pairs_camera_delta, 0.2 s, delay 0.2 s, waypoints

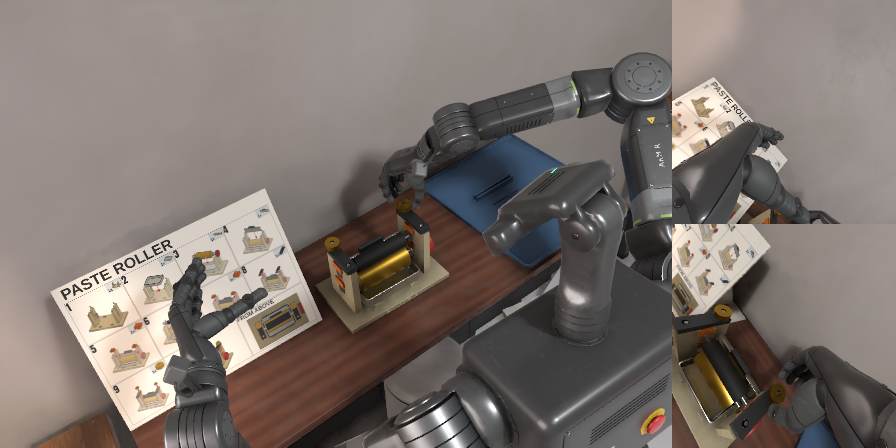R 138 -51 1223, 12 72 69, -83 -31 47, 38, tips 15 20 124, 21 73 125, 4 73 125, -13 74 122, -27 75 109. L -159 82 870, 51 -68 53, 85 31 -42, 96, tips 15 12 123, 21 -106 124, 4 -106 125, -13 -107 122, -28 -104 102. Base. Camera 1002, -11 -71 -69

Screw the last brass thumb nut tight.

R: position x=+0 y=+0 z=+0 rotation rx=-1.6 ry=-10.0 rz=-9.7 grip=+1 thumb thumb_x=+0 thumb_y=-1 thumb_z=+0 index index_x=+0 index_y=+0 index_z=+0 middle middle_x=+0 middle_y=+0 middle_z=+0 ring ring_x=+0 ring_y=+0 ring_z=+0 little little_x=-1 little_y=+0 little_z=+0 | L: position x=+0 y=+0 z=+0 rotation rx=+0.0 ry=-0.1 rz=+0.1 | base forward=+0 left=+0 turn_left=+0.0
